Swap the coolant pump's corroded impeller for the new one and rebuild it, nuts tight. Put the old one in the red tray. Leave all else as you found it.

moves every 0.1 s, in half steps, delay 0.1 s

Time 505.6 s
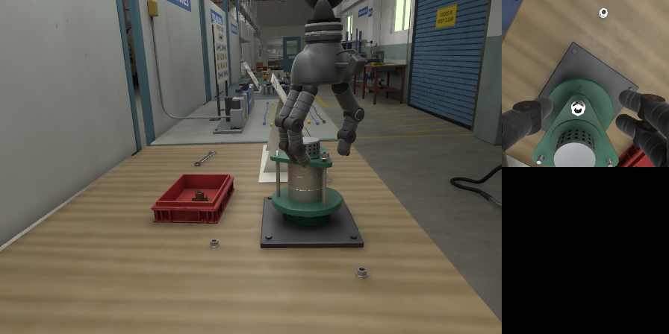C518 R530546402500600500411501454074t500451677i515547678m485547678e575390474

R494496498
R488496500
R466498504
R446498505
R457498496
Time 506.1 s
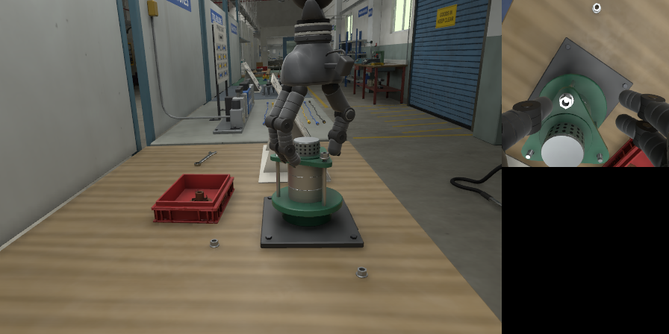C518 R524546402501600500411501455074t500451677i515547678m485547678e574391473

R487498484
R507498483
R515496484
R519496479t500504500
R516498472
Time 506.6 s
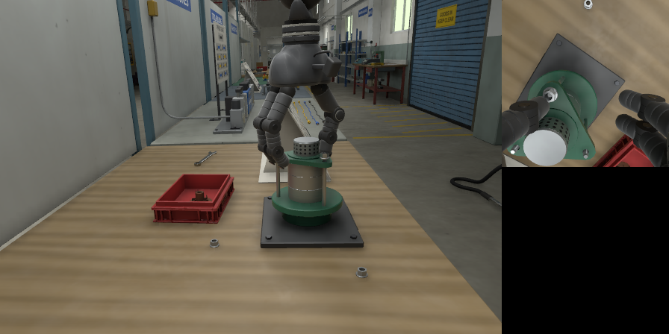C518 R522546401501600501411501454078t500447677i515547678m485547678e571392471

R506498473t500508499
R500500478t500510499
R510500485t500511499
R523500494t500512499
R529498521t500509500
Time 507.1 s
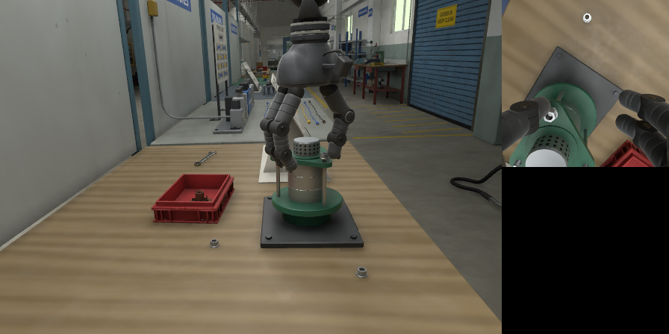C518 R524546396501600500411501455074t500451676i515547678m485547678e569393470

R521496545
R487494542t500497501
R455496521t500495500
R456500497t500495500
R483500482t500497500
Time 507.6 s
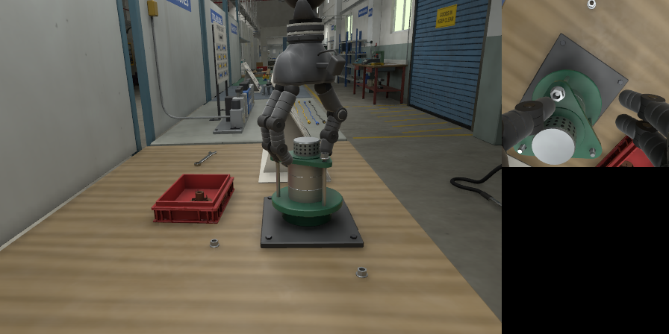C518 R520546402501600500411501455072t500452676i515547678m485547678e572392472

R506498480
R515496484
R519496479
R518498473t500503500
R510500471t500506500
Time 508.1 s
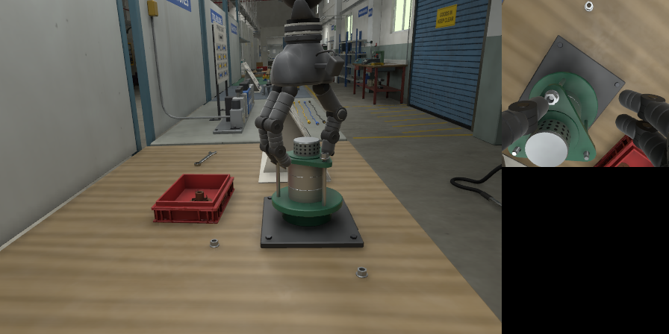C518 R523546399501600500411501454080t500445677i515547678m485547678e571392471

R502502475t500509500
R509500482t500510500
R523498494t500511500
R529498521t500509500
R522496546t500503500e527490525
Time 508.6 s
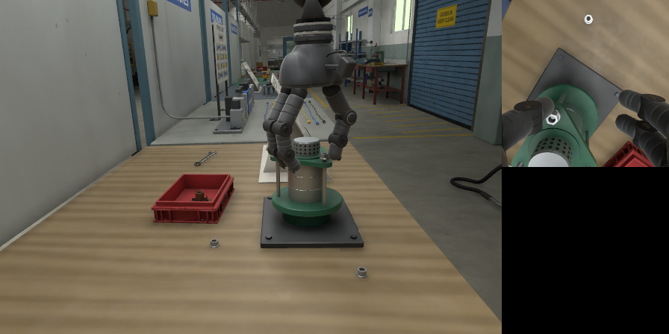C518 R526546396501600500411501454071t500454677i515547678m485547678e570393470

R486496543t500497500
R455496521t500496500
R457500496t500496500
R482500481
R506498480
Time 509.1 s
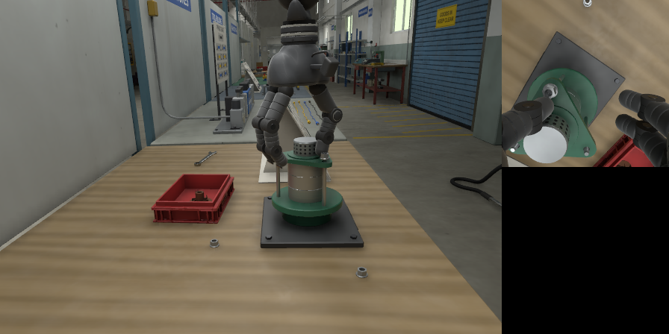C518 R520546402501600500411501454074t500451677i515547678m485547678e572392472

R515496484
R519496479
R516496472t500504500
R507498471t500507500
R501500477t500509500
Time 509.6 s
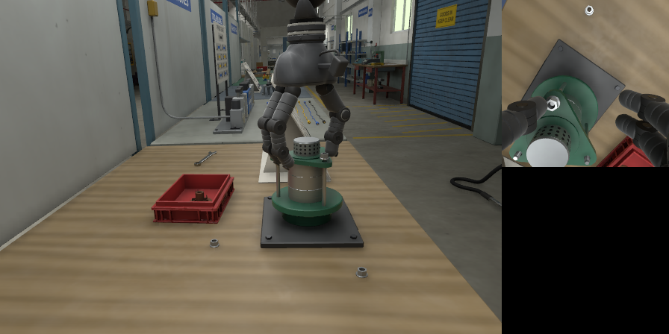C518 R523546398501600500411501454080t500445677i515547678m485547678e571393471

R511500483t500510499
R523500494t500512499
R529498521
R526496544t500505500
R516494537t500497501
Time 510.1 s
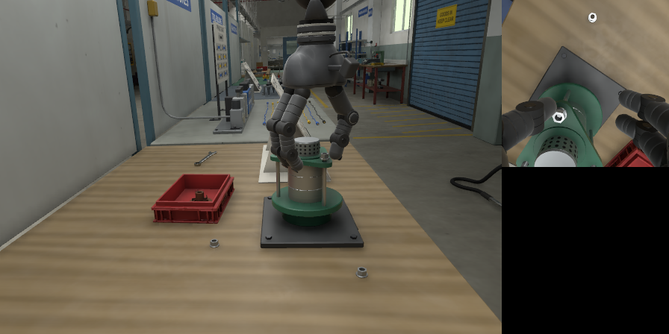C518 R527546399500600501411501455069t500456676i515547678m485547678e571393472

R509496515t500495501
hold
hold
R470498502
R446498505
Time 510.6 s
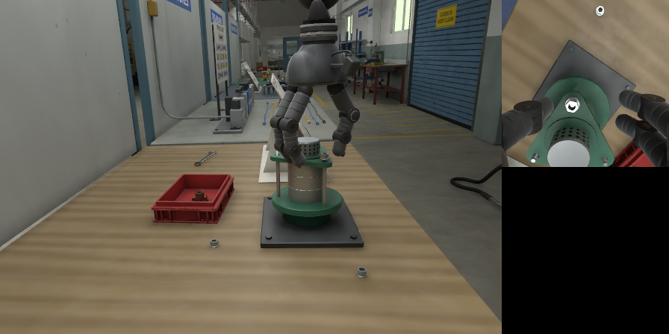C518 R528546402500600500411500454073t500452677i515547678m485547678e574391474

R454498496
R485498483
R507496483t500499500
R515496484
R519496479t500502499
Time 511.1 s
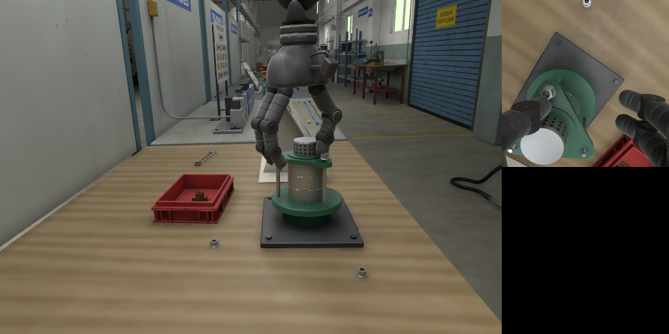C518 R520546402501600501411501454076t500449677i515547678m485547678e571393472

R516498472t500504499
R507500471
R501500477t500509500
R510500485t500511500
R525500495t500512500
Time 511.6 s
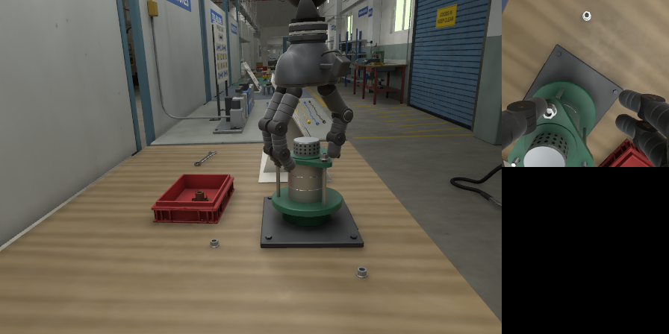C518 R523546396501600501411501454079t500446676i515547678m485547678e569394470

R529500521t500510500
R521496545t500504500
R487494542t500497500
R455496521t500495500
R456500497t500495500
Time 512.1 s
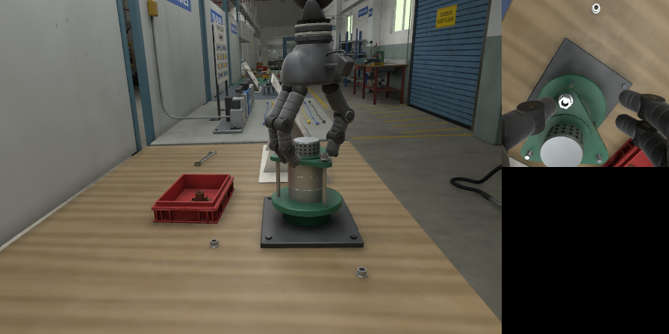C518 R524546402500600500411500454070t500455676i515547678m485547678e573391473

R483500482
R506498480
R515496484
R519496479
R517498471t500503500
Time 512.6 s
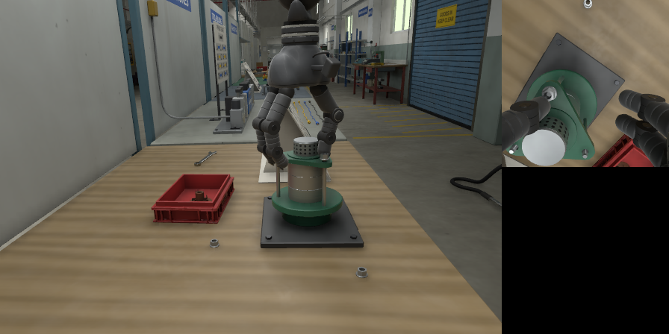C518 R521546401501600501411501453077t500448676i515547678m485547678e571392472

R510500471t500506500
R503502478t500509500
R510502485t500510500
R523500494t500511500
R527498520t500509500
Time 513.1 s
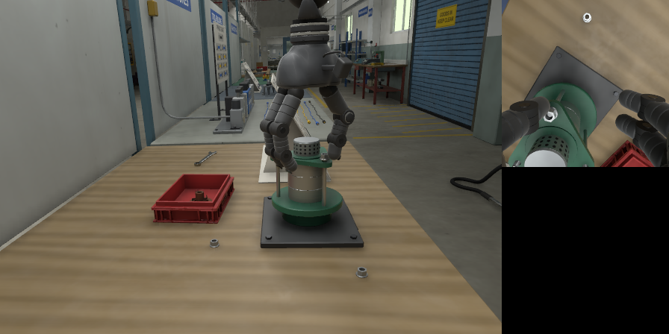C518 R525547396501600501411501455072t500452677i515547678m485547678e570394470

R521496545
R487494542t500498500
R455496521t500496500
R459500497t500496500
R483500482t500497500
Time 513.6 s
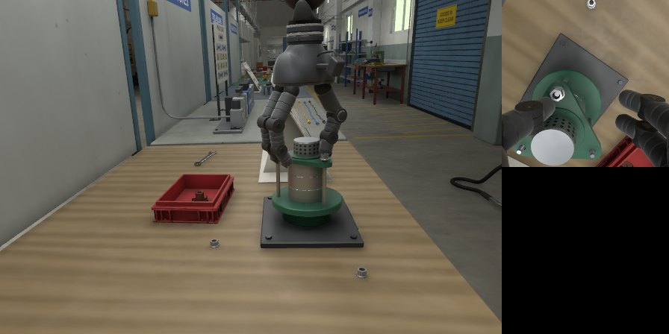C518 R521546403500600500411500455072t500453677i515547678m485547678e573391472

R505498482
R515496484
R519496479t500502500
R516496472t500504500
R507500471
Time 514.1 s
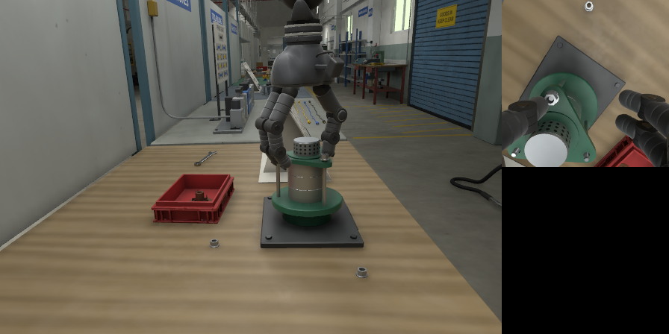C518 R522546400501600500411501453080t500445677i515547678m485547678e571392471

R501502477t500509500
R511502483t500510500
R523500494t500511500
R529498521t500510499
R521496545
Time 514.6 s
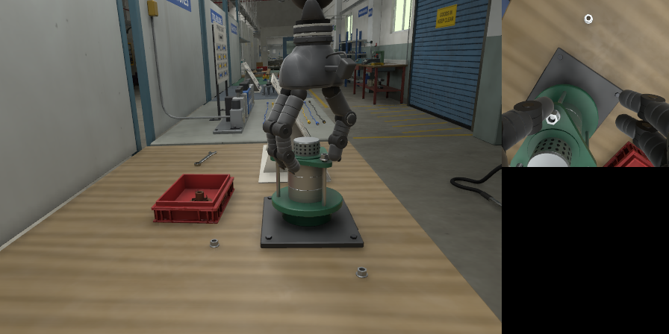C518 R526547396501600500411501454071t500454677i515547678m485547678e569394470

R487494542t500498500
R455496521t500495501
R459500497
R483500482t500497500
R505498482
